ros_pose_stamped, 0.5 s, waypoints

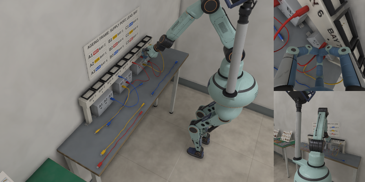R 547 173 176, 66 0 -75, 32 -91 28, 0, tips 0 -9 133, 5 3 131, -7 5 134. Base. Camera -125 1416 1178, 37 -62 -69, -86 -51 0
pose: {position: {x: 0.5474, y: 0.1734, z: 0.1760}, orientation: {x: 0.914, y: 0.202, z: 0.342, w: 0.077}}
gripper: {position: 0.0000}
thumb: {thumb_x: 0.0000, thumb_y: -0.0091, thumb_z: 0.1333}
index: {index_x: 0.0051, index_y: 0.0027, index_z: 0.1308}
middle: {middle_x: -0.0074, middle_y: 0.0054, middle_z: 0.1338}
base: {forward: 0.0000, left: 0.0000, turn_left: 0.000}

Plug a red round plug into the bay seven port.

pose: {position: {x: 0.5633, y: 0.1746, z: 0.1766}, orientation: {x: 0.916, y: 0.199, z: 0.338, w: 0.080}}
thumb: {thumb_x: 0.0000, thumb_y: 0.0028, thumb_z: 0.1243}
index: {index_x: -0.0069, index_y: -0.0043, index_z: 0.1208}
middle: {middle_x: 0.0086, middle_y: -0.0046, middle_z: 0.1198}
